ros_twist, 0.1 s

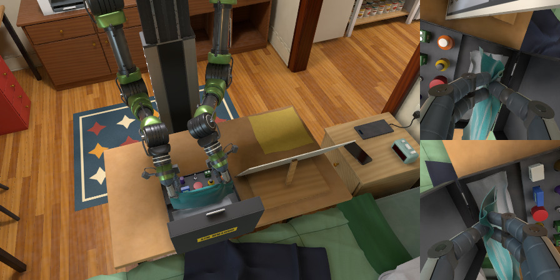R 649 -148 197, 20 13 -97, -97 19 -18, 0, tips 0 -8 146, 12 5 147, -12 4 148. L 650 34 198, 15 14 -98, 97 19 18, 0, tips 0 7 144, 12 -7 146, -12 -7 145. Base. Camera 1245 -159 1198, -61 15 -77, 29 96 -4

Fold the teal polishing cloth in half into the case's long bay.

right_twist: {linear: {x: 0.149, y: -0.001, z: -0.028}, angular: {x: 0.02, y: -0.07, z: 0.02}}
right_gripper: {position: 0.000}
right_thumb: {thumb_x: 0.000, thumb_y: 0.000, thumb_z: 0.000}
right_index: {index_x: 0.000, index_y: 0.000, index_z: 0.000}
right_middle: {middle_x: 0.000, middle_y: 0.000, middle_z: 0.000}
left_twist: {linear: {x: 0.147, y: 0.002, z: -0.030}, angular: {x: 0.02, y: -0.07, z: 0.00}}
left_gripper: {position: 0.000}
left_thumb: {thumb_x: 0.000, thumb_y: 0.000, thumb_z: 0.000}
left_index: {index_x: 0.000, index_y: 0.000, index_z: 0.000}
left_middle: {middle_x: 0.000, middle_y: 0.000, middle_z: 0.000}
cmd_vel: {linear: {x: 0.000, y: 0.000}, angular: {z: 0.00}}
